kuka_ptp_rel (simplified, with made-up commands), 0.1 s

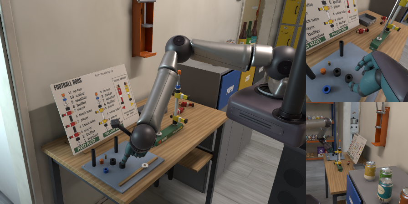R joints -37 87 51 83 74 -90 11, 368 420 49, 37 23 -90, 53 -85 0, 19, tips 15 23 124, 15 70 125, 6 43 75, -10 40 66, -21 39 59. Torso joints 721. Base. Camera -320 895 652, 69 -60 -41, -64 -77 4

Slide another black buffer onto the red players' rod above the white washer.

PTP_REL {A1 -0.31, A2 0.81, A3 -0.38, A4 -1.35, A5 -0.33, A6 0.60, A7 -0.43}
GRIP(19.5)
